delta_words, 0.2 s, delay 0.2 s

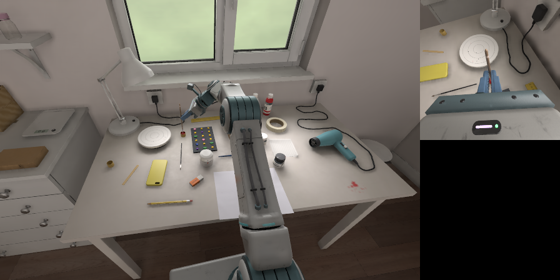R -131 544 766, -71 70 8, 12 0 99, 5. Base. Head -11 42. Camera 1421, 0 67 74, 100 0 0

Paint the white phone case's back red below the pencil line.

R right 20 up 33 near 28 ccw 14 tipright 2 close 5 B500500500
